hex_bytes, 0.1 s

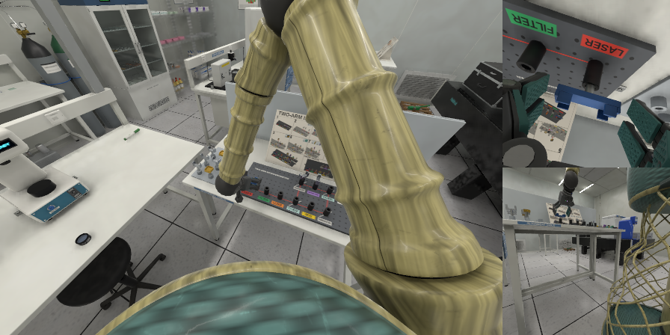R -12 608 520, 30 69 66, -91 1 40, 96. Base. Camera 1557, 0 71 70, 100 0 0

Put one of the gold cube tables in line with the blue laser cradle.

7708087747FD81E802732800800800
